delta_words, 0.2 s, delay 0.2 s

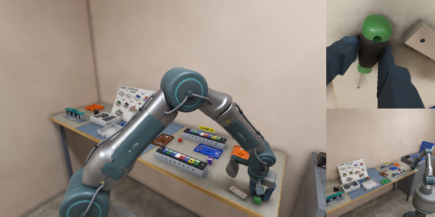R 385 577 603, 21 94 28, -80 0 59, 32. Base. Camera 597, 0 32 95, 100 0 0

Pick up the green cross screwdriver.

R up 6 close 32 B500500500
